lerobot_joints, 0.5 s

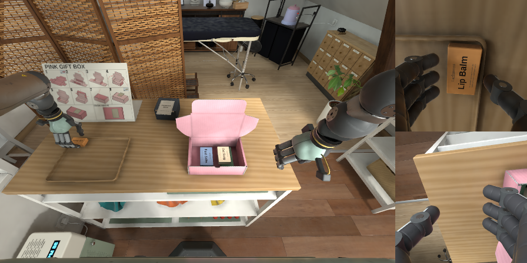R joints 130 69 -121 140 -80 4 69, 402 -309 1033, 18 0 -98, 3 100 1, 53, tips 0 -36 145, 23 34 146, 0 34 146, -23 34 146. L joints 96 45 -131 42 -67 29 -91, 596 579 898, -1 0 -100, 100 -5 -1, 54, tips 0 37 145, 23 -34 147, 0 -35 147, -23 -34 147. Torso joints 759. Base. Head 0 49. Camera 134 1 1483, 66 0 -75, 0 -100 0
{"right_j1.pos": 130.4, "right_j2.pos": 69.4, "right_j3.pos": -121.2, "right_j4.pos": 139.7, "right_j5.pos": -80.3, "right_j6.pos": 4.3, "right_j7.pos": 69.4, "right_grip.pos": 42, "right_thumb_x.pos": 0.0, "right_thumb_y.pos": -35.8, "right_thumb_z.pos": 144.7, "right_index_x.pos": 23.0, "right_index_y.pos": 34.4, "right_index_z.pos": 146.2, "right_middle_x.pos": 0.0, "right_middle_y.pos": 34.4, "right_middle_z.pos": 146.4, "right_ring_x.pos": -23.0, "right_ring_y.pos": 34.4, "right_ring_z.pos": 146.3, "left_j1.pos": 96.2, "left_j2.pos": 45.2, "left_j3.pos": -130.7, "left_j4.pos": 42.1, "left_j5.pos": -67.3, "left_j6.pos": 29.2, "left_j7.pos": -91.4, "left_grip.pos": 43, "left_thumb_x.pos": 0.0, "left_thumb_y.pos": 37.0, "left_thumb_z.pos": 145.2, "left_index_x.pos": 23.0, "left_index_y.pos": -34.5, "left_index_z.pos": 146.9, "left_middle_x.pos": 0.0, "left_middle_y.pos": -34.5, "left_middle_z.pos": 147.0, "left_ring_x.pos": -23.0, "left_ring_y.pos": -34.4, "left_ring_z.pos": 146.8, "t1.pos": 759.2, "forward.pos": 0.0, "left.pos": 0.0, "turn_left.pos": 0.0, "pan.pos": 0.0, "tilt.pos": 48.6}

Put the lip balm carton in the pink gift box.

{"right_j1.pos": 129.7, "right_j2.pos": 69.3, "right_j3.pos": -122.0, "right_j4.pos": 139.5, "right_j5.pos": -79.5, "right_j6.pos": 3.2, "right_j7.pos": 69.2, "right_grip.pos": 42, "right_thumb_x.pos": 0.0, "right_thumb_y.pos": -35.9, "right_thumb_z.pos": 144.6, "right_index_x.pos": 23.0, "right_index_y.pos": 34.5, "right_index_z.pos": 146.3, "right_middle_x.pos": 0.0, "right_middle_y.pos": 34.7, "right_middle_z.pos": 146.5, "right_ring_x.pos": -23.0, "right_ring_y.pos": 34.7, "right_ring_z.pos": 146.4, "left_j1.pos": 95.2, "left_j2.pos": 50.7, "left_j3.pos": -125.8, "left_j4.pos": 49.6, "left_j5.pos": -67.0, "left_j6.pos": 22.6, "left_j7.pos": -90.3, "left_grip.pos": 40, "left_thumb_x.pos": 0.0, "left_thumb_y.pos": 34.9, "left_thumb_z.pos": 145.1, "left_index_x.pos": 23.0, "left_index_y.pos": -32.7, "left_index_z.pos": 146.4, "left_middle_x.pos": 0.0, "left_middle_y.pos": -32.7, "left_middle_z.pos": 146.5, "left_ring_x.pos": -23.0, "left_ring_y.pos": -33.2, "left_ring_z.pos": 146.8, "t1.pos": 765.7, "forward.pos": 0.0, "left.pos": -0.1, "turn_left.pos": 0.0, "pan.pos": 0.1, "tilt.pos": 48.6}
